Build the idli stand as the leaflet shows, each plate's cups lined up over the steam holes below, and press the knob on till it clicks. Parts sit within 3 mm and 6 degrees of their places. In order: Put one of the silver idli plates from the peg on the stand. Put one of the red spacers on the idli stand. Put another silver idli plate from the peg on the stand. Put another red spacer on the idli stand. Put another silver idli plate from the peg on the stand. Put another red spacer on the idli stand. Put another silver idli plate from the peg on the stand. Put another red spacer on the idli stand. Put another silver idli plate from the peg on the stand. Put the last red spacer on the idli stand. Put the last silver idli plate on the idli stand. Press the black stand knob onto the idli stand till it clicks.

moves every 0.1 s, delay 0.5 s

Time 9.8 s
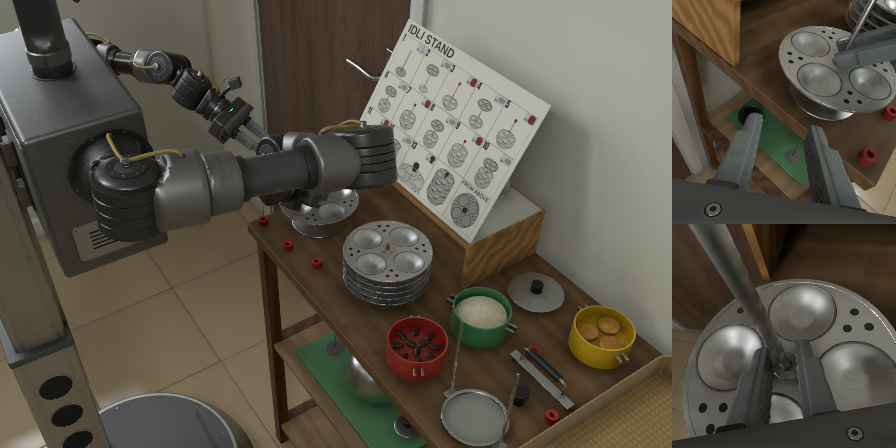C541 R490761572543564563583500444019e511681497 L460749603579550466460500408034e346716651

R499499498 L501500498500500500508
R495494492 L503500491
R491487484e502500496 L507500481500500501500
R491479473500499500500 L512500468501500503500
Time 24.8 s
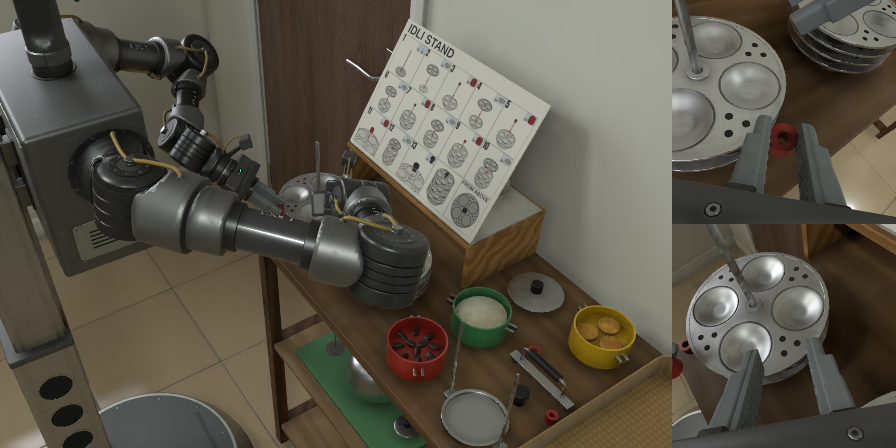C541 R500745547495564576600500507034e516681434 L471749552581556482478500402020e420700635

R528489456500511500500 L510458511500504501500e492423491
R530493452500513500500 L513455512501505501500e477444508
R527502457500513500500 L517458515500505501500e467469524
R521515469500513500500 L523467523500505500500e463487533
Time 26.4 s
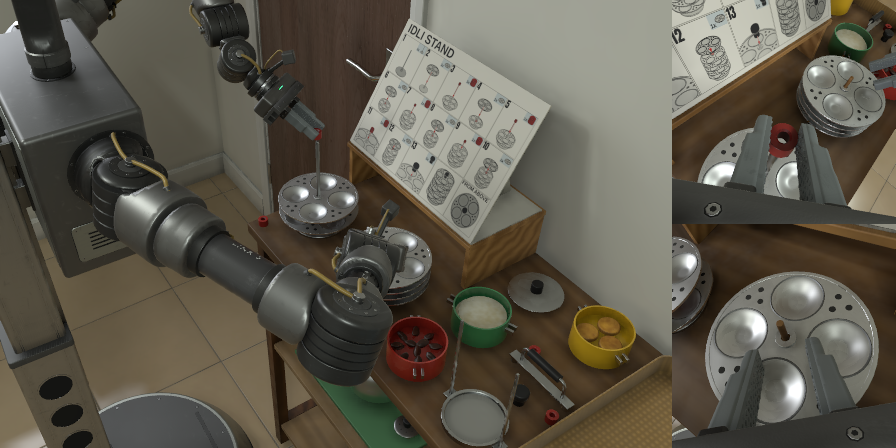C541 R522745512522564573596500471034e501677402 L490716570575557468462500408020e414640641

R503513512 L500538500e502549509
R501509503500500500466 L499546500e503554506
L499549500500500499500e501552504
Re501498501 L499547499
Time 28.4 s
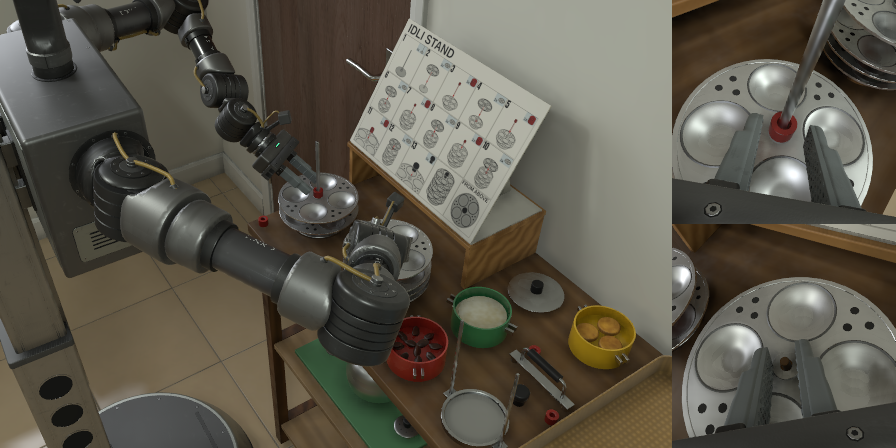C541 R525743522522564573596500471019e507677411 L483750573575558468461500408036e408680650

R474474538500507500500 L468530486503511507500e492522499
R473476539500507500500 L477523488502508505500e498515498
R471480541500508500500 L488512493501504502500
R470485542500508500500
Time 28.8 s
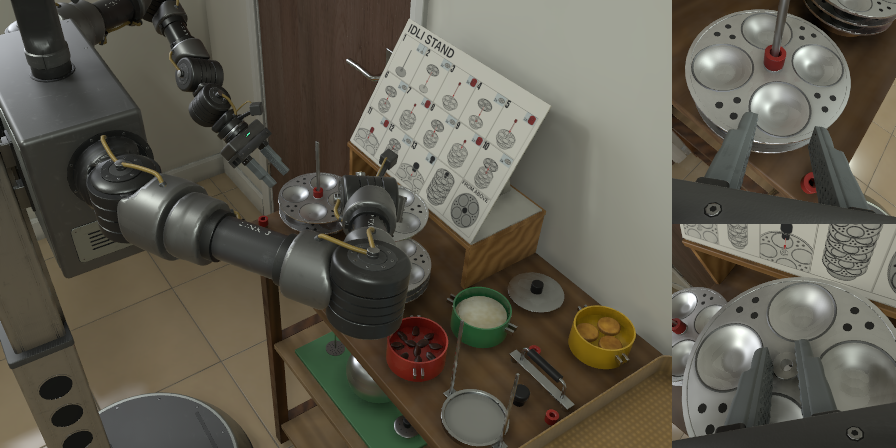C541 R519724529525564572594500467019e511667418 L463754576565565460447501415041e394680657

R469491543499508500500
R470497543499508500500
R471502542500507500500e469471589
R474505536500506500500
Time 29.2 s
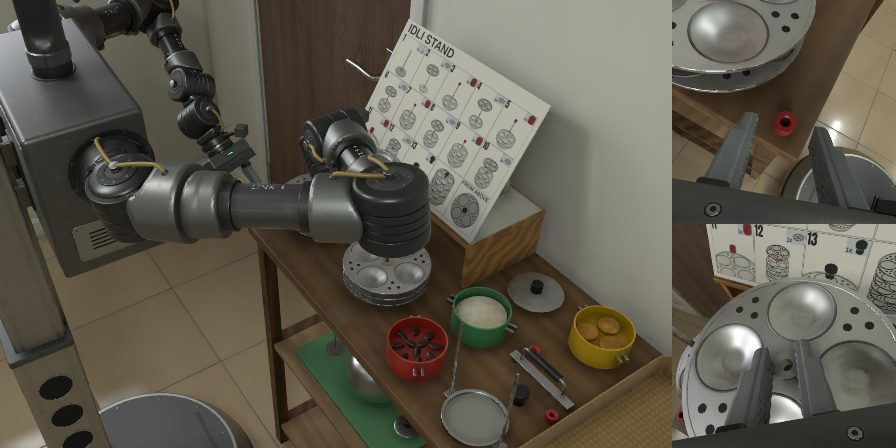C541 R509715544532564570591500458019e517657438 L454763572555570456438500422041e392686657

R481504524501505500500
R489502513
R496500505
hold
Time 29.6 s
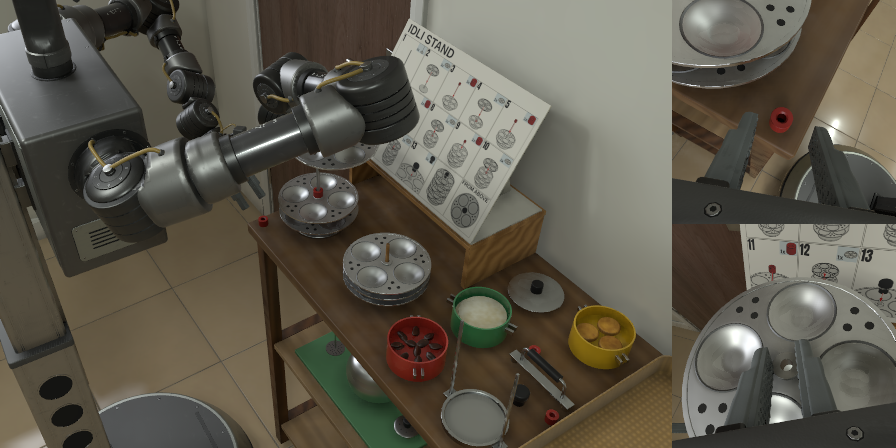C541 R495713565540565565585499448019e510637486 L453763572555570455437500422041e392687657

R500500499
hold
R499502500 L501502499
R500508500500501500500 L505508496
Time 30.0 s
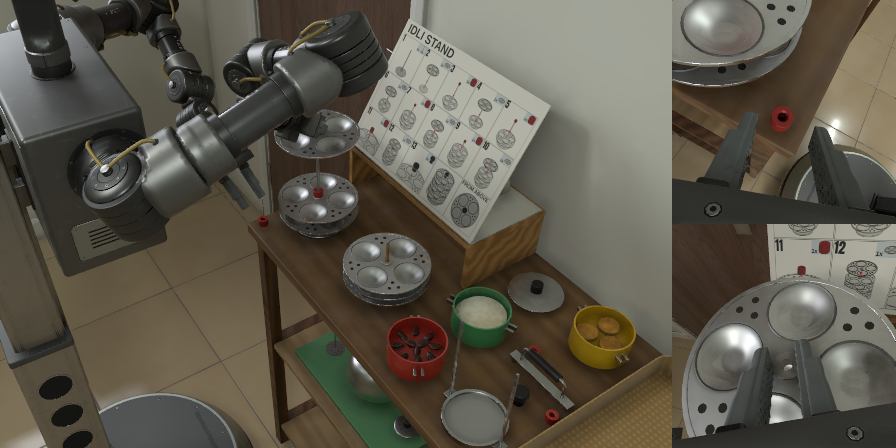C541 R490714572543564563583500444019e503634500 L453763572555570455437500422041e392687657

R500516499 L509514492
R501526499 L512520490
R500536500 L512520490
R500547500e507542509 L509514493
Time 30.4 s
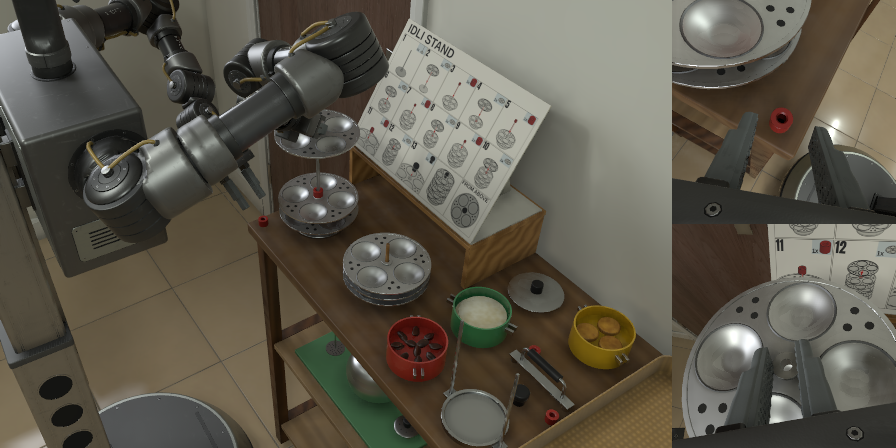C541 R490714572543564564583500444019e503635501 L453764572555570455437500422041e392687657

R500551500e508548505 L505507496
R500548499e509547500 L502503498
R500539499
R500525499
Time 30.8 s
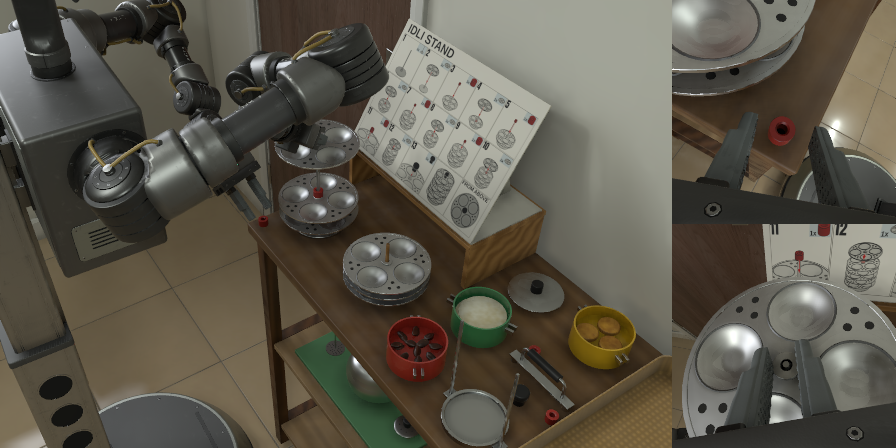C541 R490725572544564563582500443019e505644504 L458771568555570455437500422041e397694653

R499513499
R499505499
hold
R500500500
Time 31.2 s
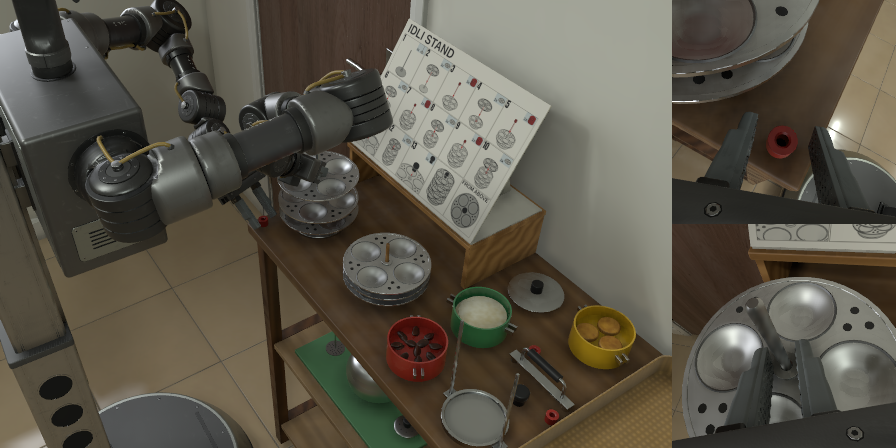C541 R490743572544564563582500443019e507659506 L459773567555570455437500422041e399696651

R500500500499500500515 L500500500500500500460
L500500500500500500460
L500500500500500500460
L500500500500500500465
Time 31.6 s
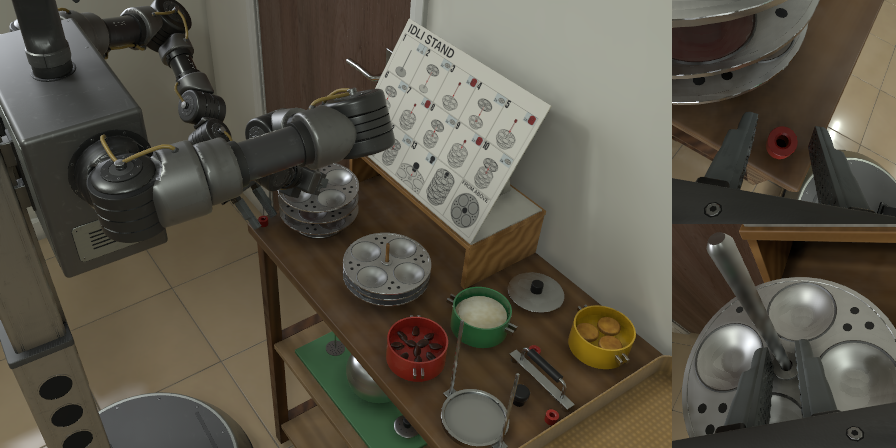C541 R490748572544564563582500443019e508667504 L459773567555570455437500422041e399696651

R500500500
hold
R498498497 L500496500
R493492490 L500488500
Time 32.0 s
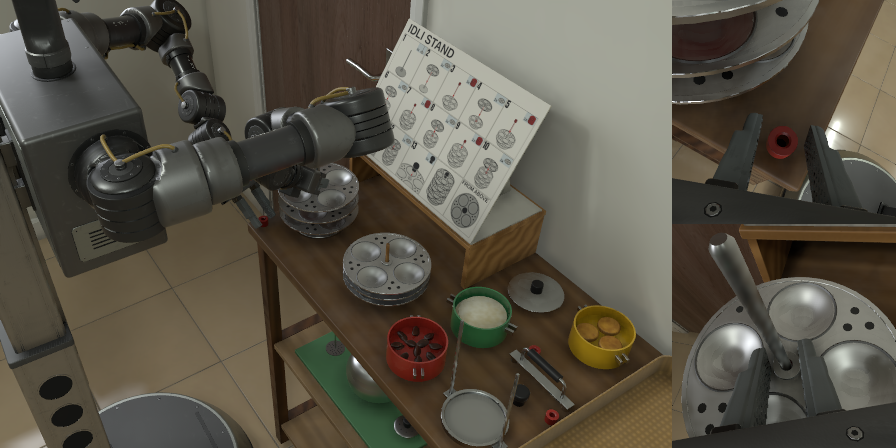C541 R490748572544564563582499443034e508667504 L459773567555570455437500422021e399696651

R491485481 L500476500
R493479470e491470511 L499463500e507468505
R504478463e498466497 L499454500
R521483461e522485453 L500451499
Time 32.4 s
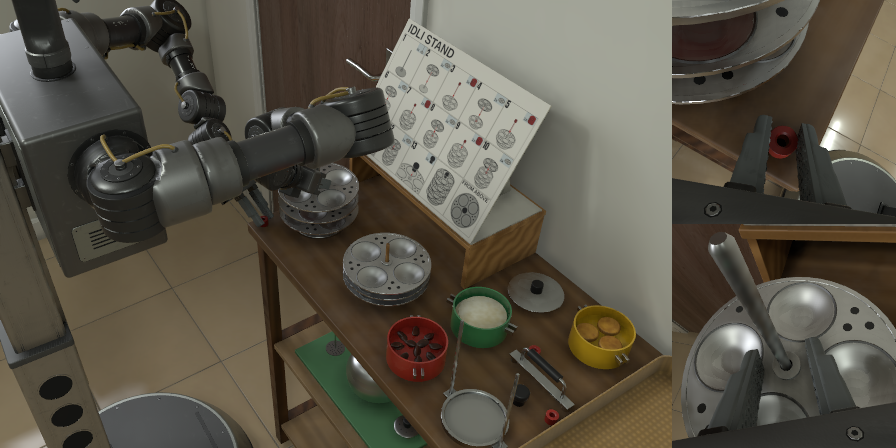C541 R490748571544564563582499443034e508666504 L459773567555570455437500422020e399695652

R534489461500501501500 L503450499501499501500
R541491460 L510451499501496501500
R541491459 L516453499501492501500
R540493460 L522455501500487500500e522444482
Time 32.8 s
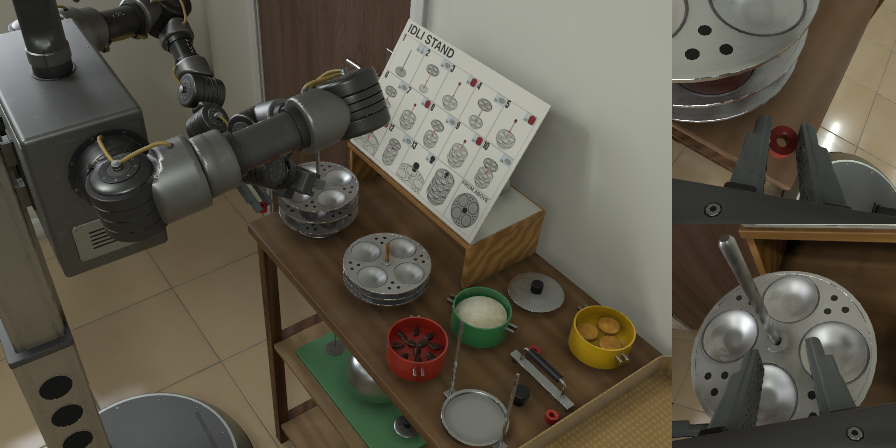C541 R487740560544564563583499444034e506656506 L459758567556570455437500422020e401683654

R538496462 L526459504500483500500e526442474
R539500463 L529464505500482500500e526444468
R540505462 L533469505500482500500e525448463
R540511462 L537475504500482500500e525457460
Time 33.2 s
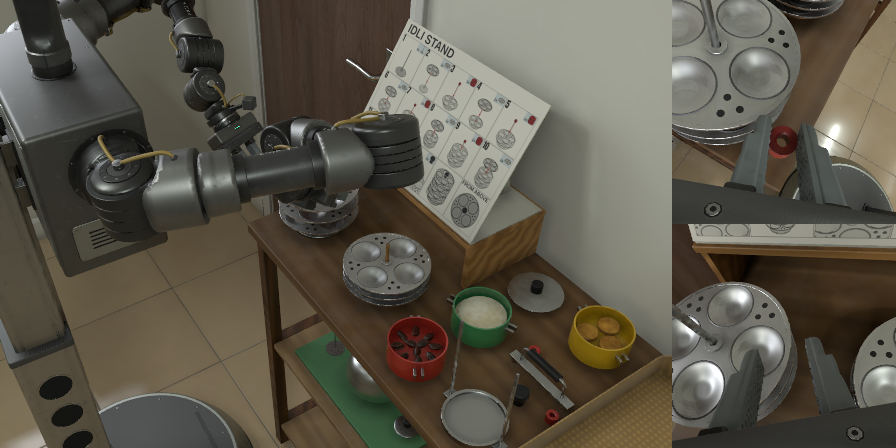C541 R503736543544565562582500443034e520665463 L463737567558571459442500418020e405662652

R539515463 L538482504500483500500e523467462
R537517464 L536489505500485500500
R536518465 L528495505500488499500
R534518467 L514498503
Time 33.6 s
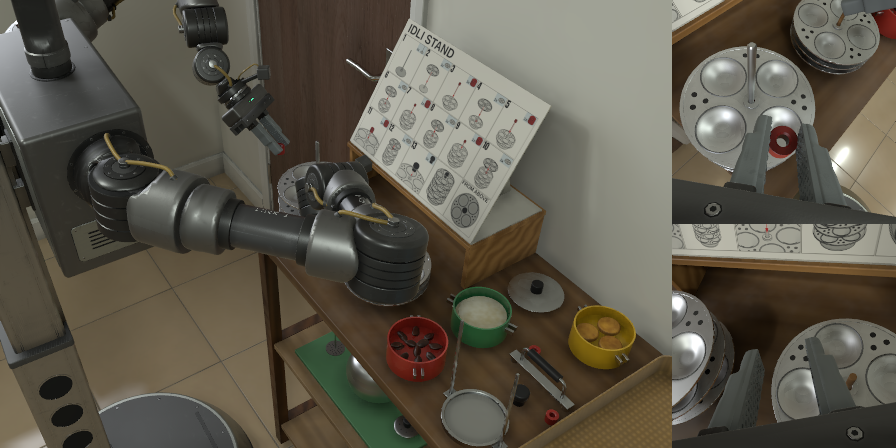C541 R517736529544565562582500442034e516673432 L473723569565571472461500408020e413644643

R530516471
R521511479500500499500 L499500501500500500500
R512506488
hold
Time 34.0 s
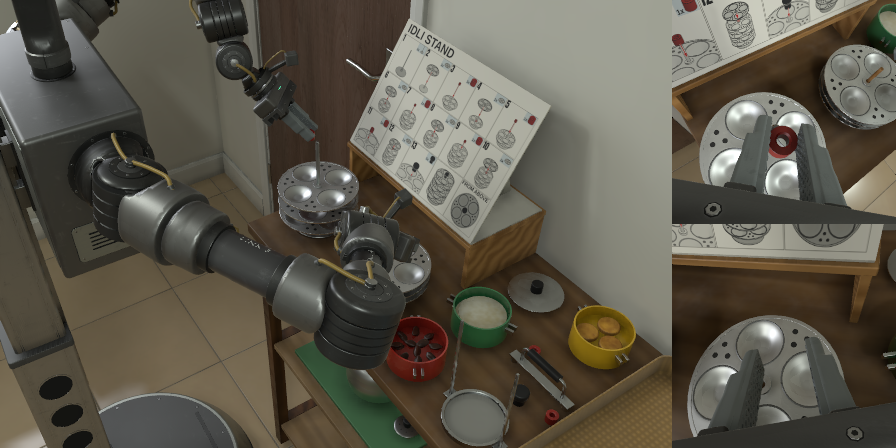C541 R536744511543565563582500443034e504679406 L490716570570571489485500401020e424629626

hold
R500500501
hold
L500502500
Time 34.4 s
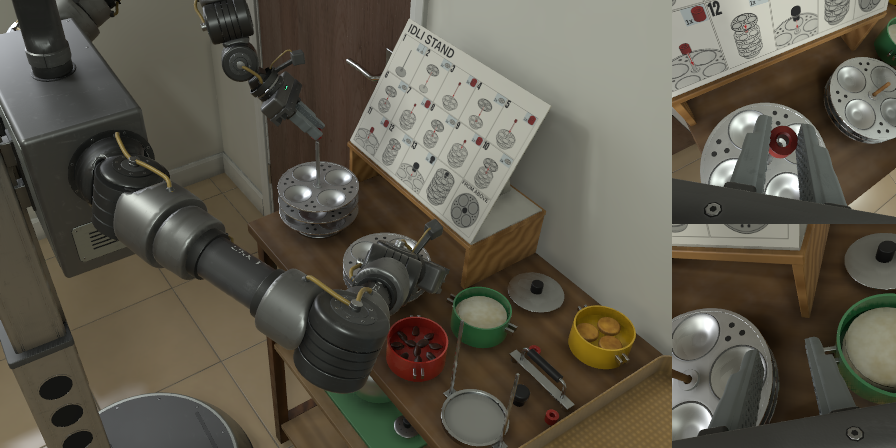C541 R545749501544564563582500443034e500679401 L491716570570570491487500401020e425628625

L501508499
L501515499
L501521500
L500530500
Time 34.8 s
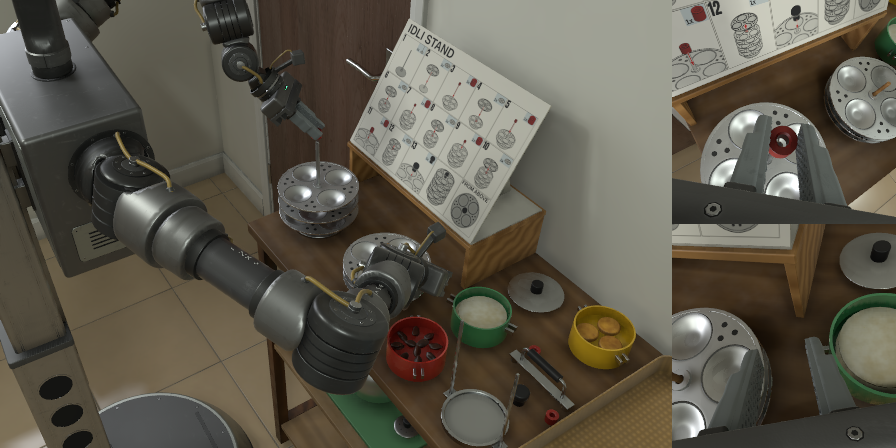C541 R546749501544564563582500443034e500679401 L491716571570570490487500401020e425629625

L500541500e513537503
L500548500e512542504
L500544500
L499535500
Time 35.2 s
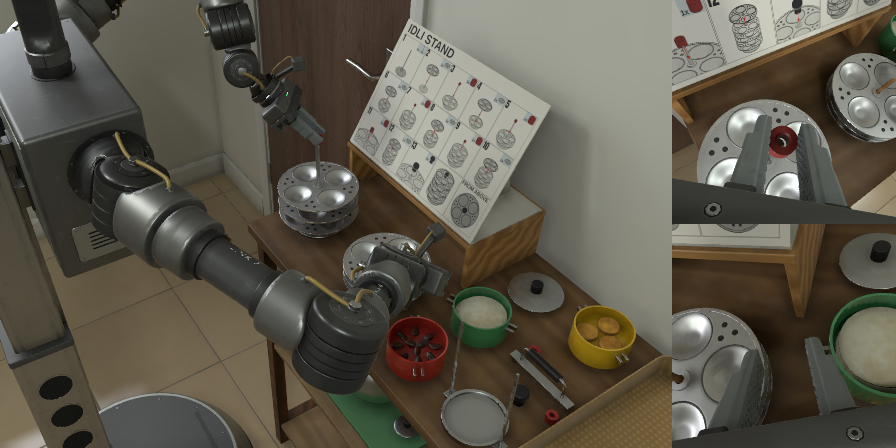C541 R546749501544564563582500443034e500679401 L491720570570571491487500401020e426632625

L499523500
L499512500500500500513
hold
hold
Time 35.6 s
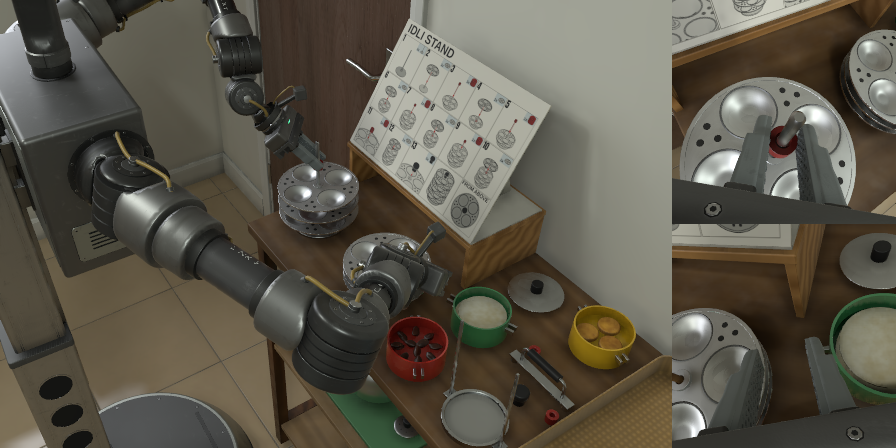C541 R546749501544564563582500443034e500680401 L491740570570571491487500401020e432650627

hold
L497498501
L489492501
L481486498
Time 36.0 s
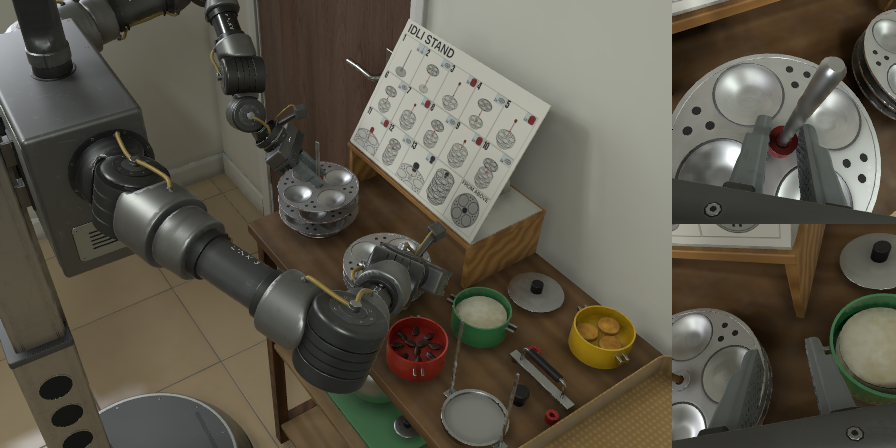C541 R546749501544564563582500443034e500679401 L491747570570571491487500401034e432657629

L476482490
L480483477500501499500e513477476
L494490461500502498500e526481456
L508499451500503498500e532492445
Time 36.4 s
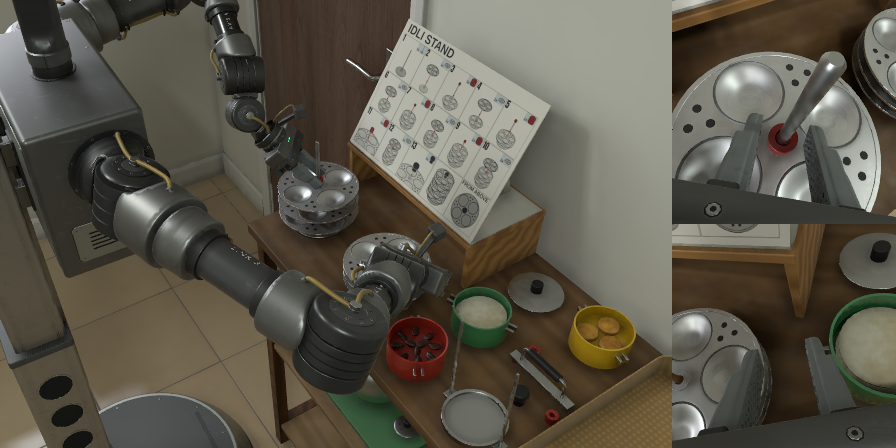C541 R546749501544564563582500443034e500680401 L489746570570571491487500401033e432656629

L517503447500503499500e529501446
L523505451500503499500e522506454
L528507455499503498500e517513463
L532509460499503497500e513529478
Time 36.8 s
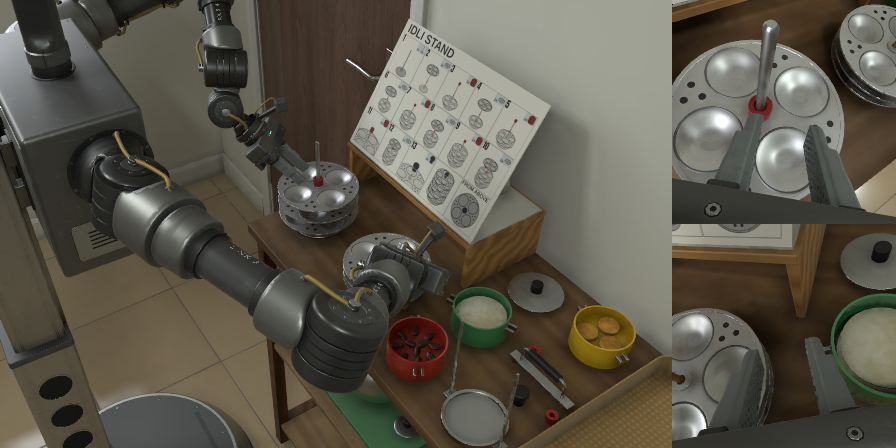C541 R546749502544564563582499443034e500680401 L482739562571569489485500401033e437648619

L537511466500503497500e509535487
L541513471500503498500e507538491
L543513474499503498500e506535491
L538512480499503498500e503532493
